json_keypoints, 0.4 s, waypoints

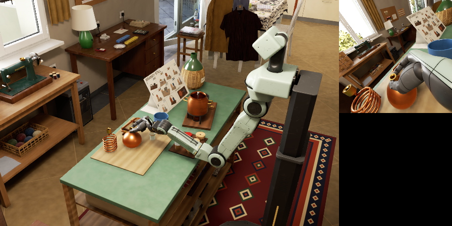R 803 -33 118, 78 33 -53, 38 -92 0, 9, tips 20 35 148, 21 74 150, 8 52 82, -13 49 73. Base. Camera -153 1449 1314, 37 -77 -52, -90 -44 1
{"arm": {"points": [708.4, -72.2, 181.5, 796.9, -19.5, 118.2, 808.1, -46.6, 118.1], "thumb": [19.5, 34.7, 148.4], "index": [21.3, 74.0, 150.2], "middle": [8.4, 52.2, 81.7], "ring": [-13.5, 48.5, 72.9]}, "base": [0.0, 0.0, 0.000]}

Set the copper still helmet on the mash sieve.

{"arm": {"points": [704.9, -78.0, 209.6, 795.2, -29.6, 146.3, 802.9, -48.1, 146.3], "thumb": [20.6, 47.4, 145.3], "index": [22.9, 61.3, 146.1], "middle": [8.4, 52.4, 76.4], "ring": [-13.5, 50.1, 68.9]}, "base": [0.2, 0.0, 0.000]}
